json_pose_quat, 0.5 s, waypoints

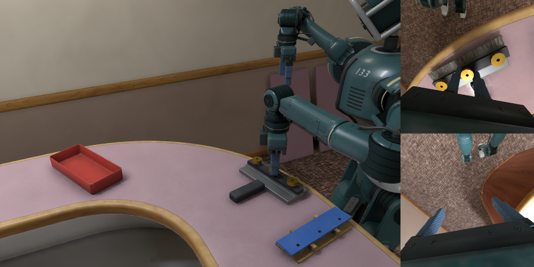R 304 -178 177, 0 0 -100, 0 100 0, 110. L 397 242 50, 1 0 -100, 9 100 0, 28. Base. Camera 541 1084 590, 6 -89 -45, -100 -5 -5
{"right": {"position": [0.304, -0.178, 0.177], "rotation": [0.000, 0.000, -1.000, 0.000], "gripper": 0.110}, "left": {"position": [0.397, 0.242, 0.050], "rotation": [0.005, 0.046, 0.999, 0.000], "gripper": 0.028}, "base": [0.000, 0.000, 0.000]}

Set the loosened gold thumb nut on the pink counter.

{"left": {"position": [0.397, 0.242, 0.052], "rotation": [0.003, -0.516, 0.857, -0.002], "gripper": 0.023}}
